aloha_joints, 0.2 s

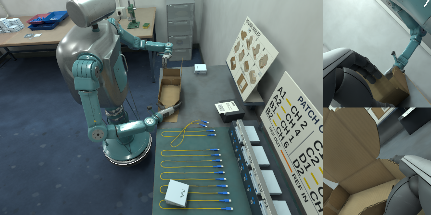R joints 2 30 -22 96 121 -29 -12, 427 -96 833, 2 99 -11, 100 -3 -5, 96, tips -1 -25 115, 22 130 108, 5 127 121. L joints 25 43 -22 80 129 -85 -95, 403 206 873, -6 -72 -69, 5 69 -72, 52, tips 15 -13 125, 21 -80 126, 4 -80 125. Torso joints 293. Base. Camera 456 -878 1621, -7 68 -73, 100 2 -7
[0.431, 0.750, -0.384, 1.396, 2.256, -1.485, -1.660, 0.54, 0.015, -0.013, 0.125, 0.021, -0.080, 0.126, 0.004, -0.080, 0.125, 0.028, 0.520, -0.386, 1.682, 2.114, -0.501, -0.206, 1.00, -0.001, -0.025, 0.115, 0.022, 0.130, 0.108, 0.005, 0.127, 0.121, 0.293, 0.000, 0.000, 0.000]

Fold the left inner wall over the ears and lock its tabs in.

[0.452, 0.724, -0.401, 1.402, 2.236, -1.466, -1.641, 0.54, 0.015, -0.013, 0.125, 0.021, -0.080, 0.126, 0.004, -0.080, 0.125, 0.017, 0.456, -0.339, 1.627, 2.160, -0.570, -0.289, 1.00, -0.003, -0.023, 0.116, 0.013, 0.128, 0.110, 0.004, 0.125, 0.122, 0.292, 0.000, 0.000, 0.000]
